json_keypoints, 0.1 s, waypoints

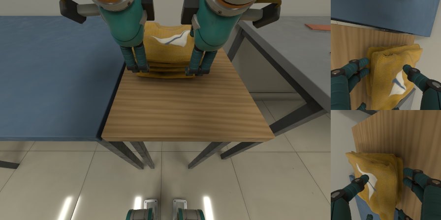R 452 -68 92, 64 1 -77, -77 1 -64, 70, tips 0 -44 145, 12 43 146, -12 44 147. L 460 59 95, 64 1 -76, 76 1 64, 70, tips 0 44 145, 12 -43 147, -12 -43 146. Base. Head 0 55. Camera 180 0 228, 57 0 -82, 0 -100 0
{"right": {"points": [374.8, -69.5, 184.4, 486.5, -68.8, 121.4, 417.1, -68.1, 63.4], "thumb": [0.0, -44.2, 145.1], "index": [11.5, 43.2, 146.5], "middle": [-11.5, 43.5, 146.8]}, "left": {"points": [383.2, 58.2, 187.1, 494.9, 60.0, 124.3, 426.0, 58.9, 66.3], "thumb": [0.0, 44.5, 145.3], "index": [11.5, -42.6, 146.5], "middle": [-11.5, -42.8, 146.4]}, "base": [0.0, 0.0, 0.000], "head": [0.000, 0.960]}

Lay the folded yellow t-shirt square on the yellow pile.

{"right": {"points": [370.2, -69.5, 188.3, 481.3, -68.8, 124.4, 411.7, -68.2, 67.0], "thumb": [0.0, -44.5, 144.9], "index": [11.5, 43.2, 146.1], "middle": [-11.5, 43.9, 146.4]}, "left": {"points": [378.4, 57.9, 190.5, 489.7, 59.9, 126.8, 420.0, 58.8, 69.2], "thumb": [0.0, 45.0, 145.8], "index": [11.5, -42.7, 146.4], "middle": [-11.5, -42.9, 146.3]}, "base": [0.0, -0.4, 0.000], "head": [-0.004, 0.953]}
